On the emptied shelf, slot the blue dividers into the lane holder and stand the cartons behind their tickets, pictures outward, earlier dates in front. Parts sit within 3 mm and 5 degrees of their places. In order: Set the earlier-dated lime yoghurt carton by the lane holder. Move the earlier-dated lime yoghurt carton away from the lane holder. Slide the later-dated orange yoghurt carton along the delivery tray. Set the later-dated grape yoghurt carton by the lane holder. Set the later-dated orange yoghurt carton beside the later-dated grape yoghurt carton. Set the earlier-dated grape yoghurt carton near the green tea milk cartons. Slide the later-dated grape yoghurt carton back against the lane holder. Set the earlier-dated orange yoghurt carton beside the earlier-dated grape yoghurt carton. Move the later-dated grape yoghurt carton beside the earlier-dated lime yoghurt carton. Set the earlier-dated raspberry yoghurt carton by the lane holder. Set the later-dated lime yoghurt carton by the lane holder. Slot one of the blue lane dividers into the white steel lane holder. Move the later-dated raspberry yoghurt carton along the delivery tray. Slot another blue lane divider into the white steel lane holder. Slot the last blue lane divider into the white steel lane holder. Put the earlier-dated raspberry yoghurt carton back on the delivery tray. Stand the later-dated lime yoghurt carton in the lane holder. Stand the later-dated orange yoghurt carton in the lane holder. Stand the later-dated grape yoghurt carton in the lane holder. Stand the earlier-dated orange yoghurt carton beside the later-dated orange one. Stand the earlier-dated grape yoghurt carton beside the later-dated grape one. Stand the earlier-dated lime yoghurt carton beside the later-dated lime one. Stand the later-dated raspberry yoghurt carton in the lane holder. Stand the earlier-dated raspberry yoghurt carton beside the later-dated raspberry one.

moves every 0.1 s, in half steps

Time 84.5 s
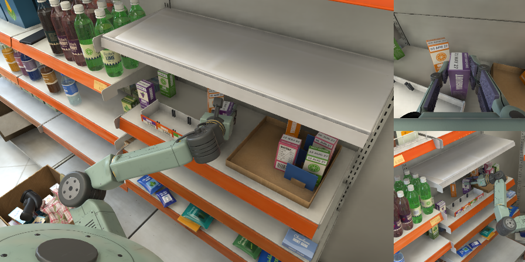C542 R516641430530529591595500468037e414658370

hold
R500500500500500500509
hold
hold
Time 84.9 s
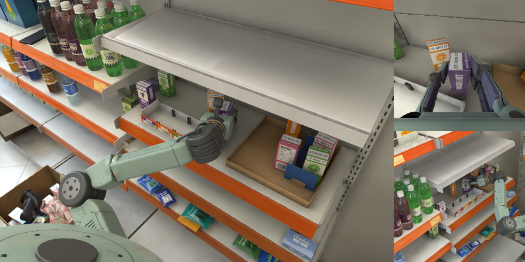C542 R516641430530529591595500468045e414658370

hold
R496496491
R490486473
R486476457
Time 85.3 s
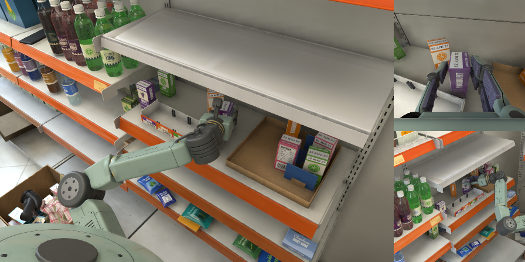C542 R515640428530529591595500468046e413658370

R488470451500504500500
R492474457500508500500
R498480468502512500500
R502488482502510500500
